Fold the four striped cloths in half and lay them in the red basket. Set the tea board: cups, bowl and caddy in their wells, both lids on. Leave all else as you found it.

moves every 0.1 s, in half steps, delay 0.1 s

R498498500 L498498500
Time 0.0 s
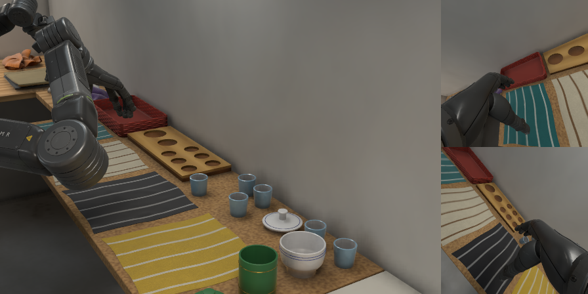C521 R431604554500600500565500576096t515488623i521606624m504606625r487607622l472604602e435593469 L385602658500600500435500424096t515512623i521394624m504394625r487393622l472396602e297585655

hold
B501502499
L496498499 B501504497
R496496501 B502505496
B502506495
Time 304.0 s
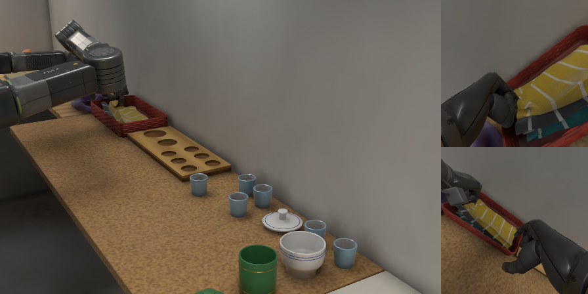C521 R412621668494599509583500556045t515505625i515588626m506543574r490540566l479539560e429581579 L412646728521598504411521460000t521456581i517452625m506457574r490460566l478461560e310601683

L501506496
L500504498
L498506498
L498504498500498500500
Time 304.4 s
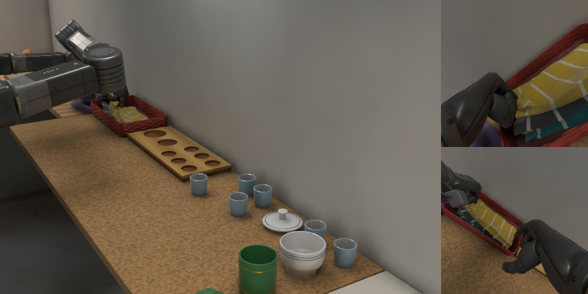C521 R412621668494599509583500556045t515505625i515588626m506543574r490540566l479539560e429581579 L413647729521598504411521460000t521456581i517452625m506457574r490460566l478461560e310602683

L499502496
hold
hold
hold
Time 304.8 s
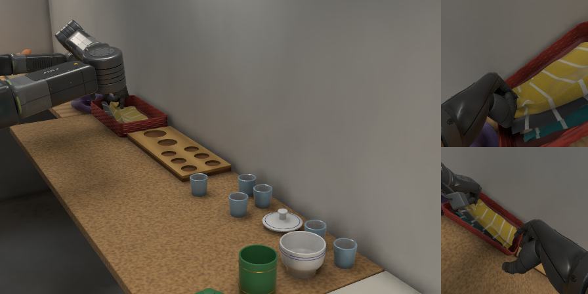C521 R412621668494599509583500556045t515505625i515588626m506543574r490540566l479539560e429581579 L412648728521598504411521460000t521456581i517452625m506457574r490460566l478461560e310602683

L502498498
L504498499500500498500
L507498497501500496500
L509498498501500496500
L511498498503502495500
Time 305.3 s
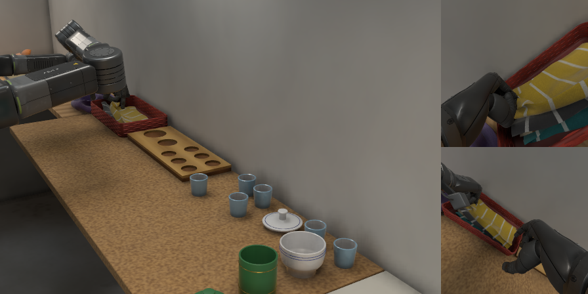C521 R412621668494599509583500556045t515505625i515588626m506543574r490540566l479539560e429581579 L414648729523597504411522460000t521456581i517452624m506457574r490460566l478461560e311602682

L511498498
L506498499503500497500
L506496499
L502496498500500498500
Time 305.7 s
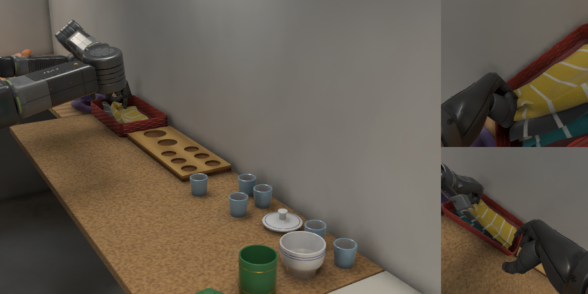C521 R412621668494599509583500556045t515505625i515588626m506543574r490540566l479539560e429581579 L416648729525597506412525460000t521456581i517453624m506457574r490460566l478461560e312603682

Li500499500
hold
Li500499500
hold
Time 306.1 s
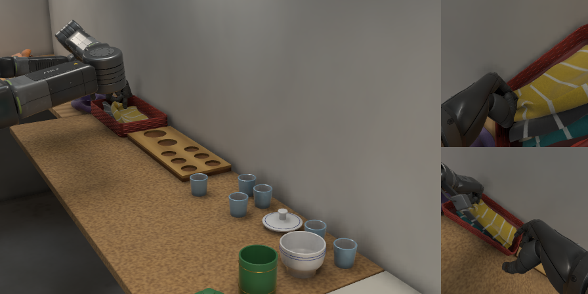C521 R412621668494599509583500556045t515505625i515588626m506543574r490540566l479539560e429581579 L416648729526597505412526461000t521456580i518454624m506457574r490460566l478461560e312604682

L499490496
L499476496i499498501
L497456495502498502500
L494440492499498504500
L487430487496500507500
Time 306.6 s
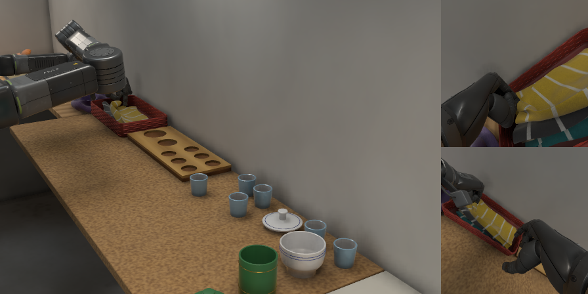C521 R412621668494599509583500556045t515505625i515588626m506543574r490540566l479539560e429581579 L415642729524597506412524460000t521456581i517452624m506457574r490460566l478461560e312600683

L480426481492502508500e492456506
L475430476489502512500
L470440471489500512500
L466450468491500512500
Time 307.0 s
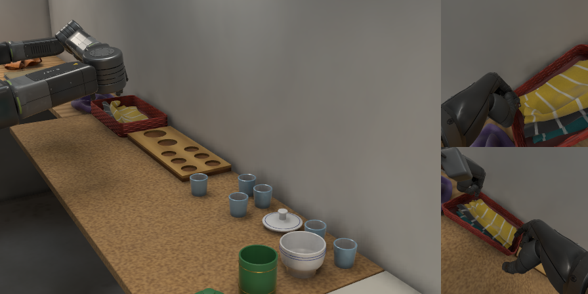C521 R412621668494599509583500556045t515505625i515588626m506543574r490540566l479539560e429581579 L411630726519598500410517460000t521456581i517452625m506457574r490460566l478461560e309592684

L463460465491500512500
L458468460492502510500
L455470455493500511500
L449474452493500511500
